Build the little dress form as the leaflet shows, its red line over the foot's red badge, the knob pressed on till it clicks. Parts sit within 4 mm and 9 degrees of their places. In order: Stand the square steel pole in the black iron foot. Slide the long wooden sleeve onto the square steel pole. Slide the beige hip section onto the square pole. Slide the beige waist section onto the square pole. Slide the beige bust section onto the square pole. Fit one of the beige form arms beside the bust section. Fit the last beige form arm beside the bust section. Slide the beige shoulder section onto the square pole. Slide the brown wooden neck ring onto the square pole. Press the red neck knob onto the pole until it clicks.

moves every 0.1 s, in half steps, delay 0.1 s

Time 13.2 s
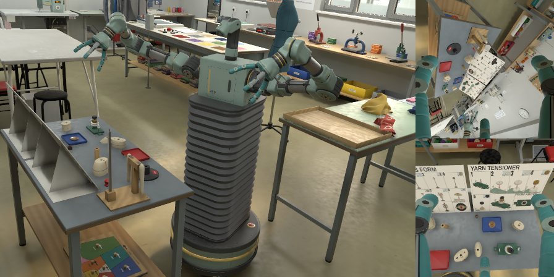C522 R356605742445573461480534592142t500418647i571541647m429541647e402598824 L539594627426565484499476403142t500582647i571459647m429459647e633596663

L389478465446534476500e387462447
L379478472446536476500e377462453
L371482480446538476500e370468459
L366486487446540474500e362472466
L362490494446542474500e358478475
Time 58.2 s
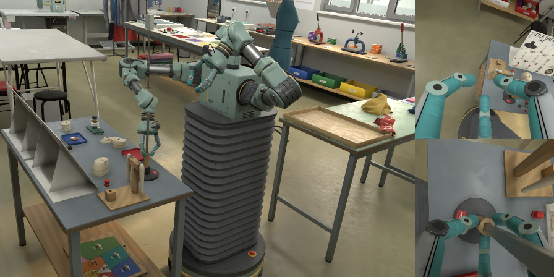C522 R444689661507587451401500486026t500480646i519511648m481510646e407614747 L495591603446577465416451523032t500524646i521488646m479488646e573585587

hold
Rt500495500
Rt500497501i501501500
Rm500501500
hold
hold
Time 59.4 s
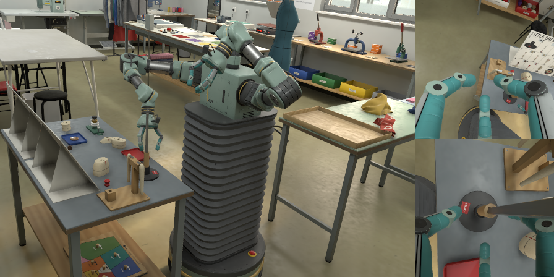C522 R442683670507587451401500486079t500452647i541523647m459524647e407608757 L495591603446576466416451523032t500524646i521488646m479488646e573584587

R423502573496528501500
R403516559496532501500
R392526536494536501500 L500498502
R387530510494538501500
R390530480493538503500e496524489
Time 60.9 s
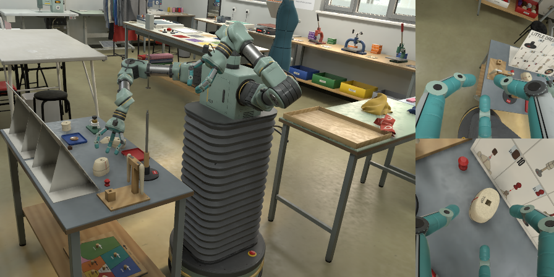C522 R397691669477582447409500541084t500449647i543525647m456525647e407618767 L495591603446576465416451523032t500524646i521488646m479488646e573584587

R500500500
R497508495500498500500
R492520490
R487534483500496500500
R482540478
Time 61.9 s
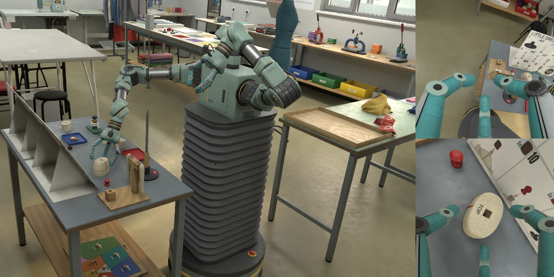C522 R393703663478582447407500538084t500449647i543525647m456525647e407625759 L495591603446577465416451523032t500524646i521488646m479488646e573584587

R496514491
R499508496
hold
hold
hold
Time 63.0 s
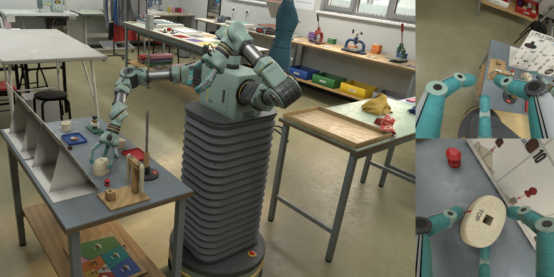C522 R392706661478582447408500538072t500456647i538522647m461523647e407628756 L495591603446577465416451523032t500524646i521488646m479488646e573584587

Rt500506500i495497500m504497500
Rt500506500i495497500m505498500
Rt500500499i500500499m505498500
Rt500502499i498498499m501500500
Rt500506498i493495498m505497499
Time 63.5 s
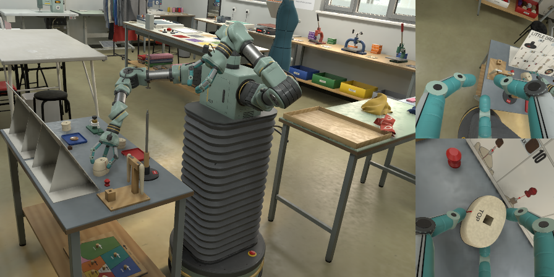C522 R392706661478582447408500538065t500460647i535521647m466520647e407628756 L495591603446576465416451523032t500524646i521488646m479488646e573584587

Rt500510498i489493497m508495497
Rt500510498i488493497m510494497
Rt500510498
Rm508494498
Ri490492498
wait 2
R502480500e498480491
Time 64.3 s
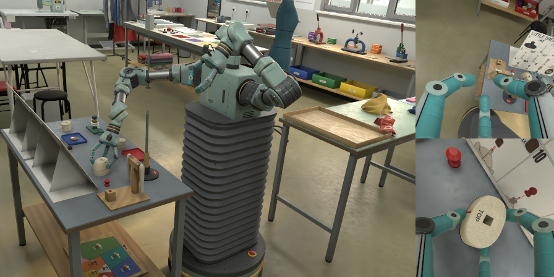C522 R392706661478582447408500538061t500461647i533520647m467519646e407628756 L495591603446577465416451523032t500524646i521488646m479488646e573584587

R503460503e497468497
R507432508500496500500e496456509
R513418515500492500500e497450524
R524400524500484500500
R532390530500480500500
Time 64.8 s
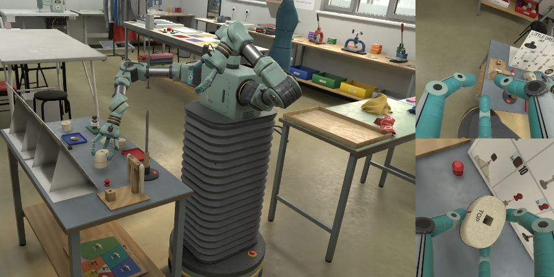C522 R393696662479582446407500536061t500461647i533520647m467519646e406620759 L495591603446577465416451523032t500524646i521488646m479488646e573584587

R538386533500478498500
R540386533500478498500
R542388532500476498500
R547388531500476500500
R551388530500476500500i491491497m508493498
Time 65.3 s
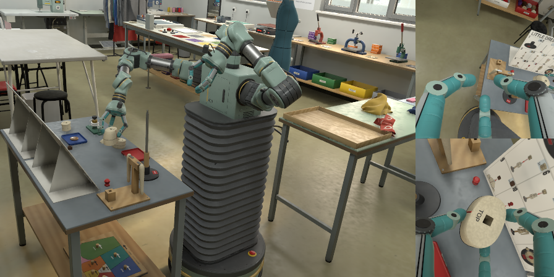C522 R402668669490582443402500518061t500461647i533520647m467519646e408605770 L495591603446576465416451523032t500524646i521488646m479488646e573584587

R553388530500476500500
R557392529500476498500e518448529
R564396526502476498500
R571398524502476500500
R576402519500476500500
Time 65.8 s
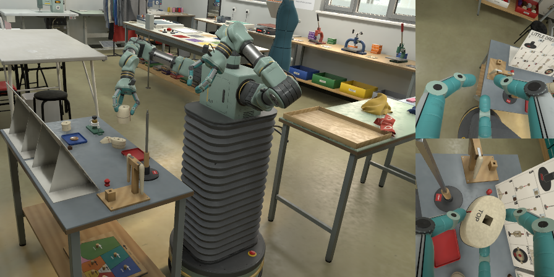C522 R415644676501582443400500499061t500461647i533520647m466519646e412593779 L495591603446577465416451523032t500524646i521488646m479488646e573584587

R585412514500478500500
R592422508500478498500
R603436498500476498500
R609448489500476498500e508458463
R612466475500476500500e506458446
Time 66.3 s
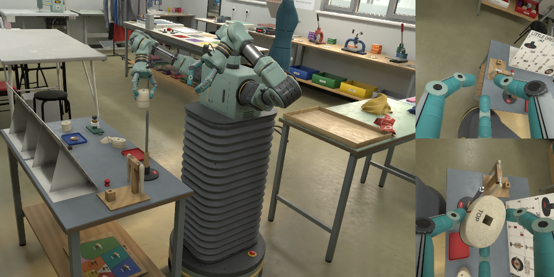C522 R436625678511582444402500481061t500461647i533520647m466519646e415583780 L495591603446576465416451523032t500524646i521488646m479488646e573584587

R610478467500478500500e504462433
R596490466500480500500e503472431
R576496470500484498500
R550500478498490498500
R530500486498494500500
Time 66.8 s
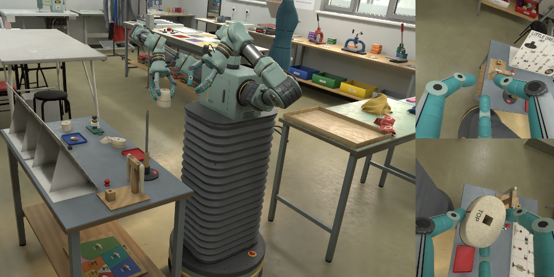C522 R457622671519582447406500467061t500461647i533520647m466519646e417575766 L495591602446577466416451523032t500524646i521488646m479488646e573585587

R515498495
R506498501500498500500
hold
hold
hold
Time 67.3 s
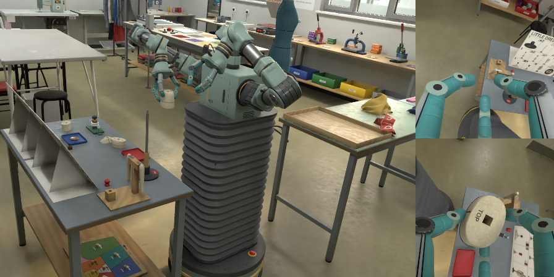C522 R461622669521582447407500464061t500461647i533520647m466519646e417574763 L495591603446576465416451523032t500524646i521488646m479488646e573585587

R484500497
R469500491498498498500
R454502486
R446504484499498496500
R442504483
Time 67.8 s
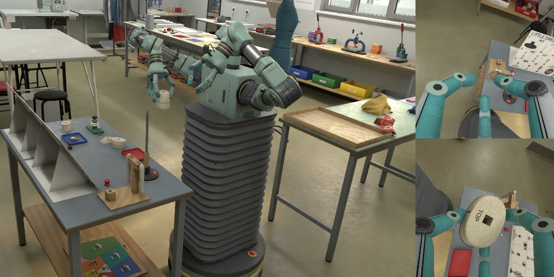C522 R455623667523582447407501463061t500461647i533520647m466519646e415577763 L495591603446576465416451523032t500524646i521488646m479488646e573585587

R444504484498498498500
R446504484498498498500
R452504485
R463506490
R479510495500500500500i492491497m507493498
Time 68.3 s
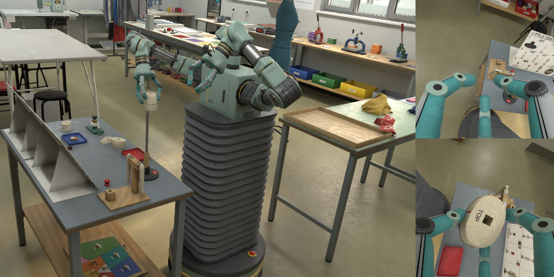C522 R442624663525581447408504462061t500461647i533520647m466519646e413582763 L495591603446577465416451523032t500524646i521488646m479488646e573585587

R492512498
R500516502e498502498
R502516502e498504498
R502518502
R502518502
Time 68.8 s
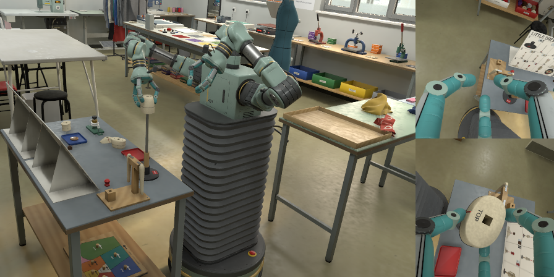C522 R440628662525581447408504461062t500461647i533519647m466519646e412584762 L495591603446576465416451523032t500524646i521488646m479488646e573584587

R502518502
R502516502
R502516502
R502510502
hold
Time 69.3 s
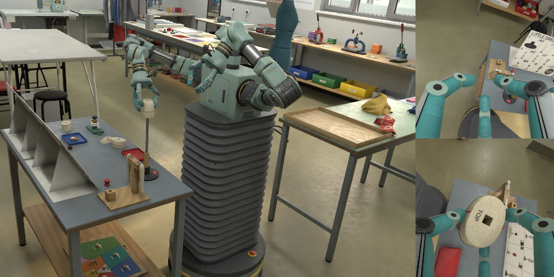C522 R441633662525581447408504461062t500461647i533519646m466519646e411586762 L495591603446577465416451523032t500524646i521488646m479488646e573585587

hold
hold
R502512502t500509498i494492498m505494498
R502528502t500508499m504495499
R501542504i495493499
R502544502t500507499i495494499
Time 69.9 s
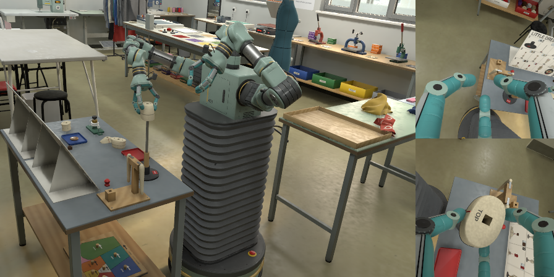C522 R440636662525581447408504462062t500460647i533519647m466518646e411588762 L495591603446576465416451523032t500524646i521488646m479488646e573585587

R502554502m503496499
R502564502
R501574504i495495498
R502578502e490540492
R502582502e490542488
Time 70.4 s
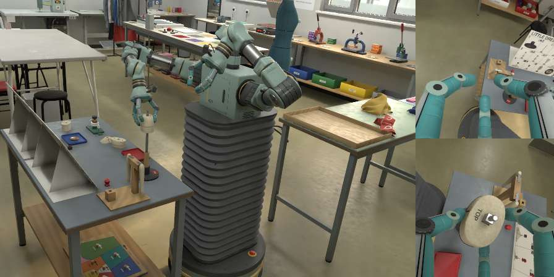C522 R440651662525581447408503462062t500460647i534519647m466518646e409595761 L495591603446577465416451523032t500524646i521488646m479488646e573585587

R502582502i496495499m503497499e492540488
R503582503
R502576502
R502560502
R502544502
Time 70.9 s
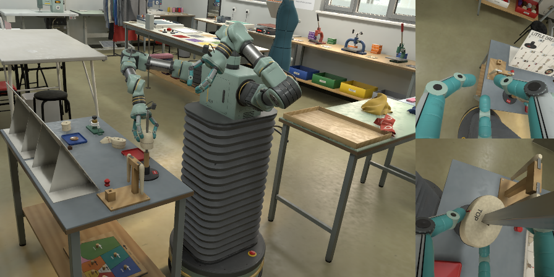C522 R441669662525581447408504461062t500460647i534519646m466519646e407605759 L495591603446577465416451523032t500524646i521488646m479488646e573585587

R502530502
R502522502
R502512502
hold
R502500502
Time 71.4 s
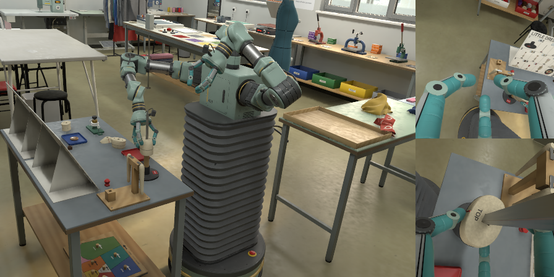C522 R440677662525581447408503462062t500460647i534519646m466519646e407609758 L495591603446576465416451523032t500524646i521488646m479488646e573585587

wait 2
Rt500504499i497498499m501498500
Rt500501500i499500500m499500500
Rt500498500i501501500m498501500
Rt500497500i502501500m497501500
Rt500496500i504502500m496502500
Rt500493500i507504500m493504500
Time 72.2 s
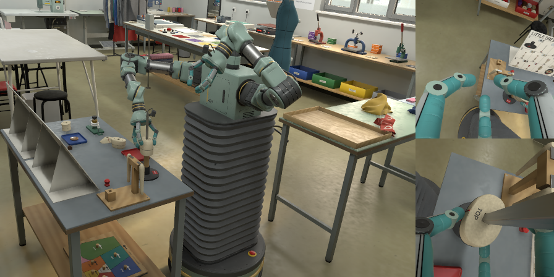C522 R440677662525581447408504462067t500457647i536520647m464520646e407610758 L495591603446577465416451523032t500524646i521488646m479488646e573585587

Rt500492500i507504500m493505501
Rt500495500
Ri503502500
hold
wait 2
R501480504t500502500i497498500m503498500
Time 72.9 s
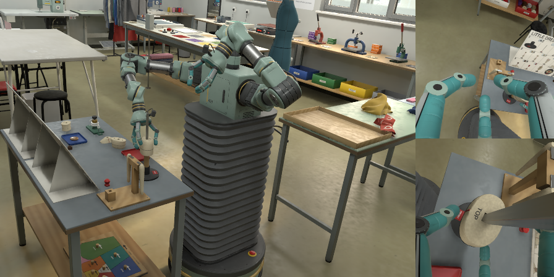C522 R440677662525581447408504462084t500450647i543525647m457525647e407610758 L495591603446576465416451523032t500524646i521488646m479488646e573585587

R498464510t500505499i493496499m506496499
R491450525t500502500i497499500m503498500
R483448541t500499500i502501500m498501500
R475450558t500498500
R468456571
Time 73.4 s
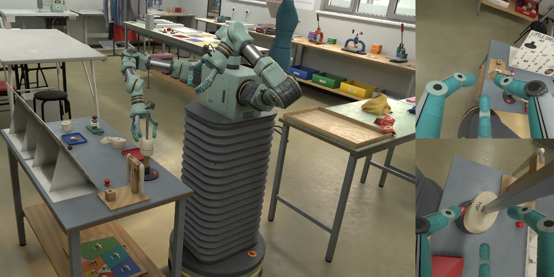C522 R438669667525581447408503462079t500452647i541524646m460523647e407606764 L495591602446577466416451523032t500524646i521488646m479488646e573585587

R459472577502504498500
R448490577504510499500e516498577
R434518569509520498500e515504563
R422542565513528497500
R415558563517532498500
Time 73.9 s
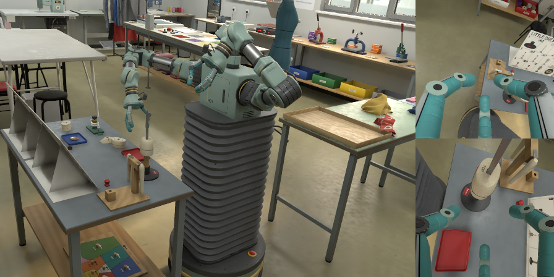C522 R426667684522582447405506470082t500451647i543524646m458524647e410604782 L495591603446576465416451523032t500524646i521488646m479488646e573584587

R413560563517534498500
R415558563517534498500
R417556560517534498500
R427550554515530497500
R442540543513524499500
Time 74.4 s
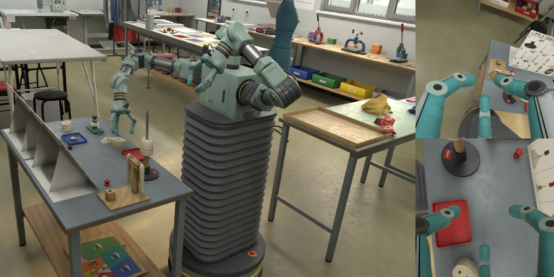C522 R407680697512588454401510494082t500451647i543524646m458524647e413609791 L495591603446577465416451523032t500524646i521488646m479488646e573585587

R459526530508516500500
R476516517506510501500
R490506508
hold
hold
